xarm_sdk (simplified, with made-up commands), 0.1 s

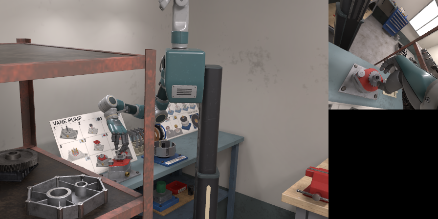R 313 -34 140, 5 9 -99, -62 79 4, 32, tips 15 24 124, 24 70 125, 6 70 125, -10 42 57, -22 41 52. Base. Camera 138 1567 706, -2 -97 -23, -100 1 3
arm.set_servo_cartesian([312.6, -34.2, 140.0, 177.8, 5.3, -142.1])
arm.set_gripper_position(279)
arm.move_thumb(14.8, 23.8, 124.1)
arm.move_index(24.5, 70.3, 125.1)
arm.move_middle(5.7, 70.4, 125.0)
arm.move_ring(-9.9, 41.9, 57.4)
arm.move_little(-21.9, 41.0, 52.1)
base.move(0.0, 0.0, 0.0)

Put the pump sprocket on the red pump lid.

arm.set_servo_cartesian([301.5, -39.9, 176.4, 177.8, 5.3, -142.0])
arm.set_gripper_position(416)
arm.move_thumb(14.8, 13.2, 124.1)
arm.move_index(23.4, 80.4, 125.1)
arm.move_middle(5.7, 80.4, 125.0)
arm.move_ring(-10.0, 40.7, 63.2)
arm.move_little(-21.4, 39.6, 57.1)
base.move(0.0, -0.1, 0.0)
